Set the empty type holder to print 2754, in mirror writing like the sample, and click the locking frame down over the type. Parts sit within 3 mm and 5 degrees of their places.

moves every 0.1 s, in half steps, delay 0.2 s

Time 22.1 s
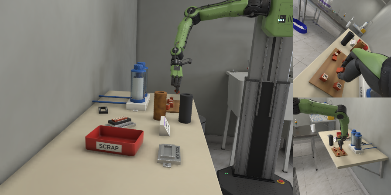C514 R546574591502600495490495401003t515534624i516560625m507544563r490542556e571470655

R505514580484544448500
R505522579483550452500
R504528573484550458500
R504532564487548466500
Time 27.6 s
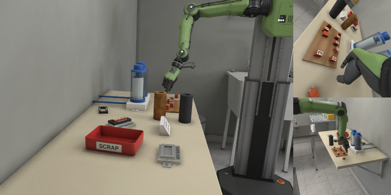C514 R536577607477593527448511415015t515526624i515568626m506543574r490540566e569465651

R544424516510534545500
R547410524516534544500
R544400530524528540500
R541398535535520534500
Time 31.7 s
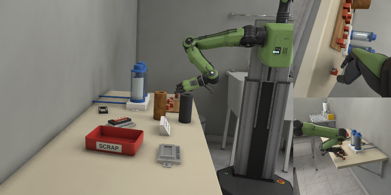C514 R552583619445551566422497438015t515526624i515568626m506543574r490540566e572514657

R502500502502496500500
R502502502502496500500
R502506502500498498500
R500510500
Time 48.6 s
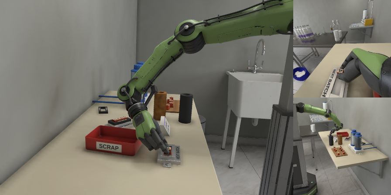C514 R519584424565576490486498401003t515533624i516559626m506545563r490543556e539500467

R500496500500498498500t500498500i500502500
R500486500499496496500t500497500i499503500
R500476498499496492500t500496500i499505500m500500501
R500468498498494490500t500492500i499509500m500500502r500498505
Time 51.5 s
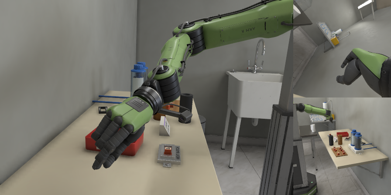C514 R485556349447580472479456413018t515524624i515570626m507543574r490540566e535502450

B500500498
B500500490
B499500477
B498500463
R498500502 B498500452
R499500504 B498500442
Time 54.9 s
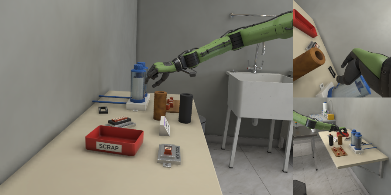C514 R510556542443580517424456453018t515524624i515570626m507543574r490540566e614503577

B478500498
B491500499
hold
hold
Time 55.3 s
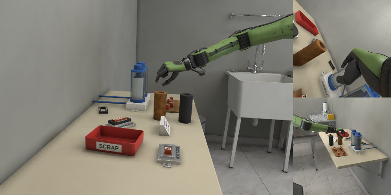C514 R521555552443580518423455454018t515524624i515570626m507543574r490540566e627503587

hold
hold
hold
hold
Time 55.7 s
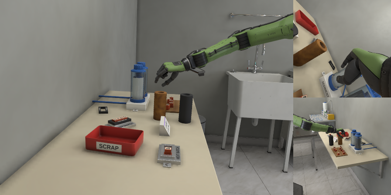C514 R520556551443580518423456454018t515524624i515570626m507543574r490540566e627503587

hold
hold
hold
R518514509514508497500
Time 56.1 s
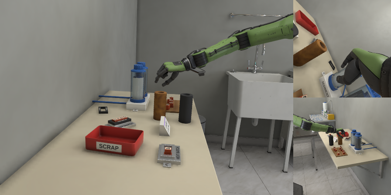C514 R520556551443580518423456454018t515524624i515570626m507543574r490540566e627503587

R538532517525518493500
R559548523535526489500
R573552531538530485500
R584552535537532483500
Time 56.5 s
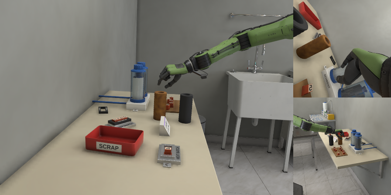C514 R525560554448579531418464455018t515524624i515570626m507543574r490540566e628503588

R584550537531534480500
R580550534525534479500
R571550529516532479500
R548546519507528484500
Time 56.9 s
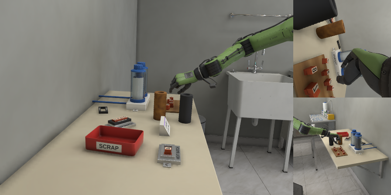C514 R542570562468574560406484469018t515524624i515570626m507543574r490540566e633511588

R528538509500522488500
R513528502
R504518499497504496500
hold
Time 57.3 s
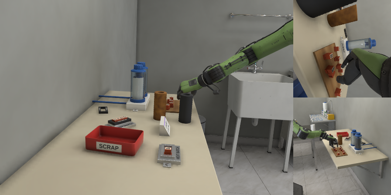C514 R552579566487573567401496486018t515524624i515570626m507543574r490540566e637523584

R500502500
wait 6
R502500500
R502500502
R502504502
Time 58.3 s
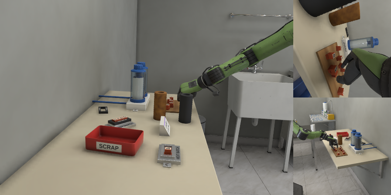C514 R553581566488574566401496487018t515524624i515570626m507543574r490540566e638525583

R500508502500500498500
R500512500
R500514500498500498500
R502518498498500498500
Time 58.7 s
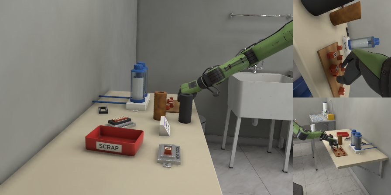C514 R553582566489574566401497487018t515524624i515570626m507543574r490540566e638525583

R502522500497500496500
R500520500
R498514500498498498500
hold
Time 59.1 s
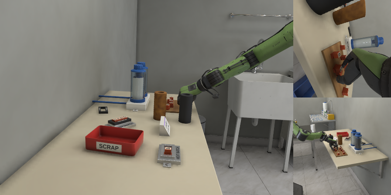C514 R553586566490576565401499487018t515524624i515570626m507543574r490540566e639527581

R502502500
hold
hold
Rt500504500i500493499
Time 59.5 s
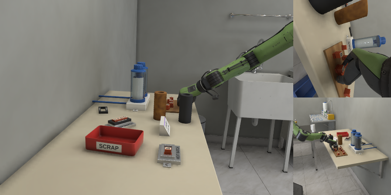C514 R553587566490576564401499486018t515524624i515570626m507543574r490540566e639528581

hold
Rt500504500i501493500
Rt500504500i501495500
Rt500504500i501496500
Rt500504500i500494500
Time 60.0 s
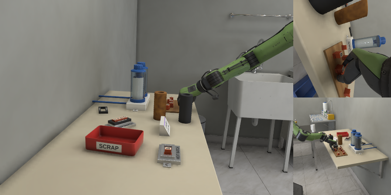C514 R553587566490576564401499486011t515528624i515564625m507543574r490540566e639528581

Rt500502499i500496499
Rt501508498i501491497m500500498r500501498
Rt501514495i502486494m500500497r500500497
Rt501516495i502486495
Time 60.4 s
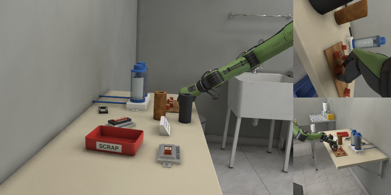C514 R553587566490576564401499486008t515529625i515561626m507543574r490540566e639528581

R500498500t501517495i502486495m500500497r500500497
R500486500502502502500m500500497r500500497
R500474498505502503500t502515496m500500497
R502466498505500505500m500500497r500501497
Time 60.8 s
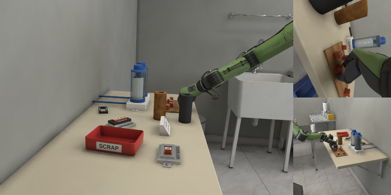C514 R553587566490576564401499486006t515530624i516560625m507544571r490540563e639528581

R500458498505498507500
R486436499507488513500m500500497r500501497
R466420494504474520500
R446434484492460522500m500500497r500501498
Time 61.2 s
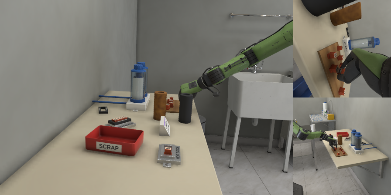C514 R553581566488574566401496486006t515530624i516560625m507544568r490541559e638524583

R430458476476452515500
R432484476462458501500
R447504477453468487500m500501498r500501499
R462514483447476477500
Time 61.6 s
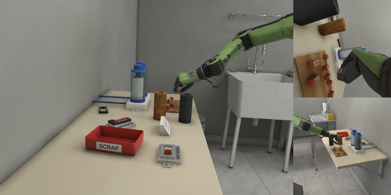C514 R542568563462574556409482463006t515530624i516560625m507544565r490542557e629499590

R478514494440484471500
R498510509436490465500
R517506523436498461500
R531502535436506461500
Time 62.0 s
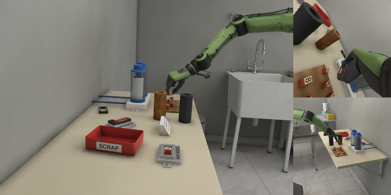C514 R533570558466592518414478454007t515530624i516560625m507545563r490543556e621484586

R545504544436512461500
R554506547438518465500
R556512547439526469500
R553518543440530473500
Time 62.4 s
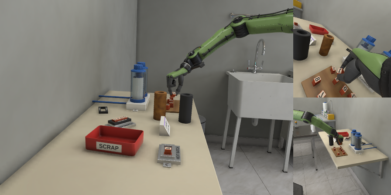C514 R539571564492596475408483466007t515530624i516560625m507545563r490543556e623487588

R545524536445532476500
R538526529452530481500
R526522521465526486500
R515518515476518490500
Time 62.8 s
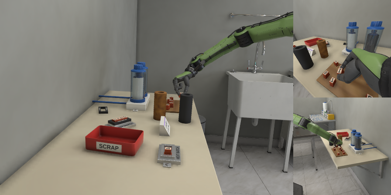C514 R550574572501578438401493490007t515530624i516560625m507545563r490543556e632500592

R507514507489512496500
R502514502
hold
hold
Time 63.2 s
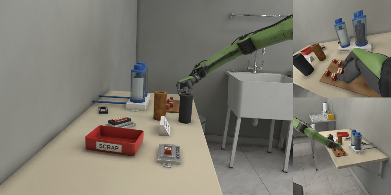C514 R554578575496565424400500505007t515530624i516560625m507545563r490543556e637508592

hold
R500500500500502500500
hold
hold
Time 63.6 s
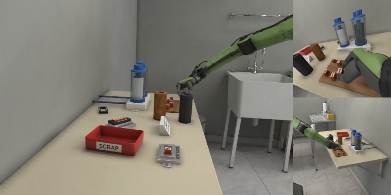C514 R554578574496565424400500506007t515530624i516560625m507545563r490543556e637509592

R500504500502502500500
R500508502504504497500
R502512502502506498500
R500512500502506500500
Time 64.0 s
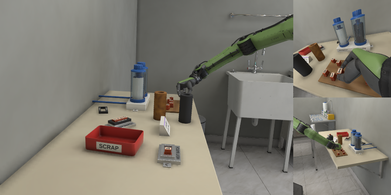C514 R554579575495565424400501507007t515530624i516560625m507545563r490543556e637509592

R502512498
R502510498500504500500
R502510498500506500500
R500512500500506500500
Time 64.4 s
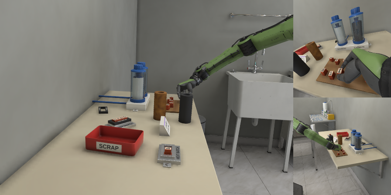C514 R554582575493566425401501511007t515530624i516560625m507545563r490543556e638510592

R502512500500504500500
R500512500500504500500
R500508500500504500500
R500508500
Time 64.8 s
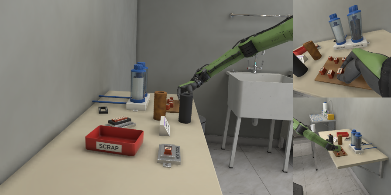C514 R554584575490566425401501514007t515530624i516560625m507545563r490543556e639512591

R502506500500502500500
hold
hold
Rt501514496i502487496
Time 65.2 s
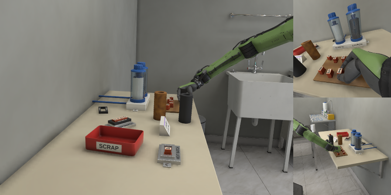C514 R554586575489566425401502516007t515530624i516560625m507545563r490543556e639513591

Rt501506498i501494498
R500498500t500499500i500501500
R500494500t500498500i500502500
R500482500500496498500t500497500i500503500
R500472500497492496500t500496500i500503500
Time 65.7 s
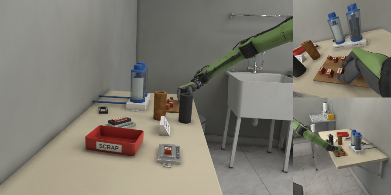C514 R554586575489566425401502516008t515530624i516561625m507545563r490543556e639513591

R498462500495490495500t500495500i499506500m500500502r500499503
R496458503497488496500t500497500m500499507r500498506
R493462505513480504500i500504500m500498508r500497507
R490470512533472514500i500502500m500498505r500498506
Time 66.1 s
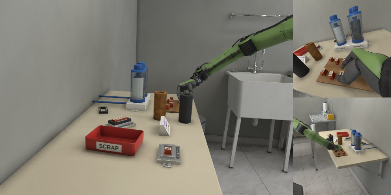C514 R554581575493565424401504512014t515525624i515565625m507545563r490543556e638509592

R485470519547462522500m499499504r500499504
R482470526554456526500r500500503
R478474537563450533500
R476480547566448538500m500501502
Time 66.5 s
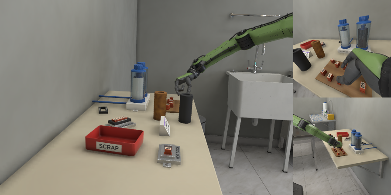C514 R552574578501578438400496493017t515524624i515569625m507543571r490540564e633500592

R480488544555456534500
R486494535539468525500
R494498520523482514500m500501501
hold
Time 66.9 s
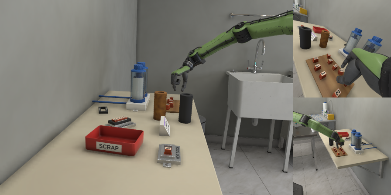C514 R547571588494597476412484455017t515524624i515570625m506543573r490540566e628492590

hold
hold
B503500505
B511500519
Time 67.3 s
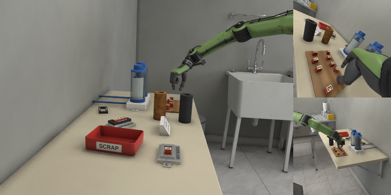C514 R546571591490598485417483447018t515524624i515570625m506544574r490540566e627492590

R497500496 B521501538
R492500491 B529501553
B531502556
R499500494 B528501549
